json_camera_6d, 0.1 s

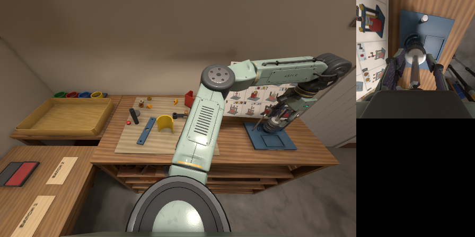R 471 1 560, 0 66 75, 14 75 -65, 52. Base. Head 0 49. Camera 1337, 0 -66 -75
{"arm": {"position": [0.471, 0.001, 0.560], "rotation": [0.990, -0.104, 0.091, 0.139, 0.745, -0.652], "gripper": 0.052}, "base": [0.000, 0.000, 0.000], "head": [0.002, 0.848]}

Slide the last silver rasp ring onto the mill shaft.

{"arm": {"position": [0.464, -0.019, 0.540], "rotation": [0.990, -0.105, 0.091, 0.139, 0.745, -0.652], "gripper": 0.051}, "base": [0.000, 0.000, 0.000], "head": [0.002, 0.847]}
